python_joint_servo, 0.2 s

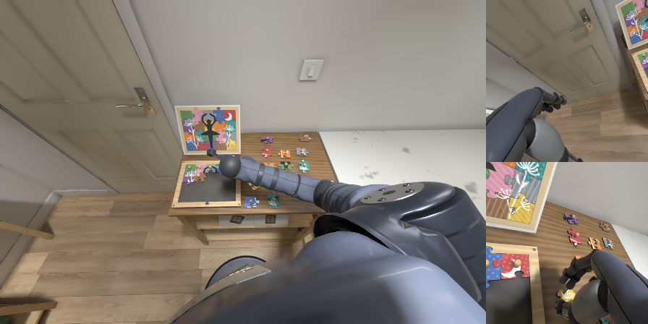R joints 23 27 -48 107 -1 -111 103, 468 -206 74, 2 2 -100, 49 -87 -1, 21, tips 15 29 124, 24 65 125, 7 65 125, -10 41 66, -21 39 59. L joints 48 117 -36 143 89 -55 42, 351 356 386, 0 0 -100, -100 0 0, 96, tips 15 12 123, 21 -106 124, 4 -106 125, -13 -107 122, -28 -104 102. Torso joints 797. Base. Head -26 54. Camera 116 -32 698, 53 -26 -81, -44 -90 0
right.servo_j([0.402, 0.469, -0.845, 1.870, -0.025, -1.932, 1.789])
right.gripper.move(0.021)
right.move_thumb(0.015, 0.029, 0.124)
right.move_index(0.024, 0.065, 0.125)
right.move_middle(0.007, 0.065, 0.125)
right.move_ring(-0.010, 0.041, 0.066)
right.move_little(-0.021, 0.039, 0.059)
left.servo_j([0.839, 2.042, -0.636, 2.489, 1.546, -0.957, 0.729])
left.gripper.move(0.096)
left.move_thumb(0.015, 0.012, 0.123)
left.move_index(0.021, -0.106, 0.124)
left.move_middle(0.004, -0.106, 0.125)
left.move_ring(-0.013, -0.107, 0.122)
left.move_little(-0.028, -0.104, 0.102)
torso.move(0.797)
base.move(0.000, 0.000, 0.000)
head.move(-0.451, 0.943)

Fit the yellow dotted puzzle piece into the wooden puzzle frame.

right.servo_j([0.362, 0.486, -0.796, 1.884, -0.032, -1.992, 1.845])
right.move_index(0.024, 0.066, 0.125)
right.move_ring(-0.010, 0.041, 0.065)
left.servo_j([0.838, 2.042, -0.638, 2.489, 1.546, -0.956, 0.728])
